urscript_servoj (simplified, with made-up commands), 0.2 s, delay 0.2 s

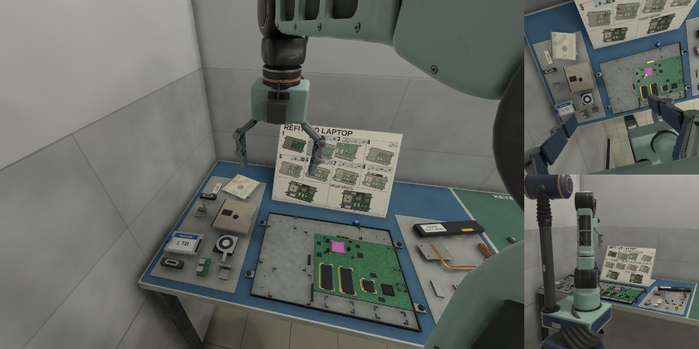R joints -27 3 1 90 0 87 28, 388 191 1138, 0 0 -100, 0 -100 0, 138. Torso joints 269. Base. Head 11 38. Camera 5 151 1419, 78 15 -61, 19 -98 0
servoj([-0.4750, 0.0568, 0.0157, 1.5640, -0.0010, 1.5213, 0.4907])
rq_move(0)
set_torso([0.269])
set_base([0.000, 0.000, 0.0000])
set_head([0.1880, 0.6582])

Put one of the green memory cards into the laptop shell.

servoj([-0.4747, 0.0550, 0.0154, 1.5654, -0.0007, 1.5208, 0.4901])
set_base([0.003, 0.008, -0.0038])
